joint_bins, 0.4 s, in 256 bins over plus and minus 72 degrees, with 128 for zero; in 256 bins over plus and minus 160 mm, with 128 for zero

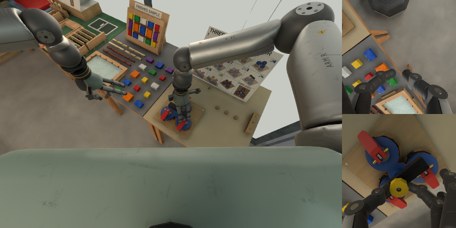R joints 92 16 -114 105 -67 -4 -21, 445 -47 116, 0 -1 -100, -95 -32 0, 26, tips 0 -23 145, 23 78 145, 0 21 146, -23 78 145. L joints 112 59 -119 120 -76 5 76, 446 312 222, 0 0 -100, -30 95 0, 10, tips 0 15 145, 23 -102 129, 0 -13 146, -23 -102 129. Torso joints 884. Base. Camera 117 1 728, 42 0 -91, -1 -100 0

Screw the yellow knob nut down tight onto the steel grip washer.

121 130 136 126 121 124 213 24 128 128 128 128 128 128 128 128 128 128 128 128 128 128 128 128 128 128 128 21 128 128 128 128 128 128 128 128 128 128 128 128 129 128 128 128
